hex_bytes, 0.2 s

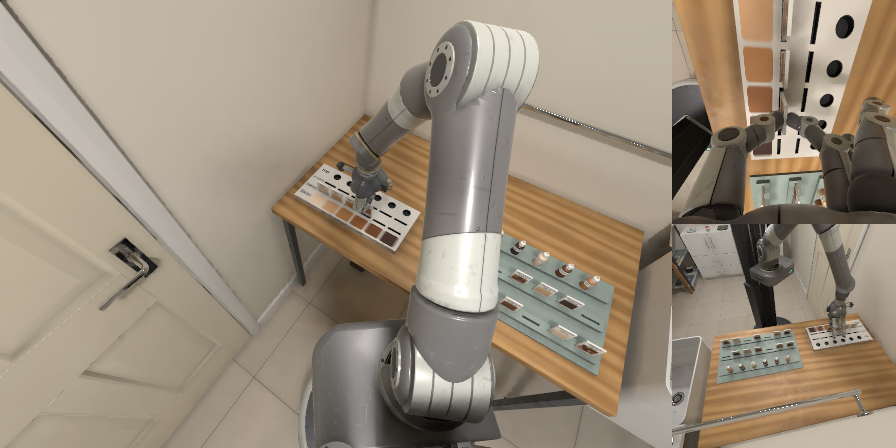R 101 794 602, 7 99 9, 56 -11 82, 0, tips 0 -11 175, 30 108 171, 0 11 178, -30 99 175. Base. Camera 894, 0 84 55, 100 0 0

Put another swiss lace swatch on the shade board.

8337F7828800800800FFF800800800800800800800800800800800800800800800
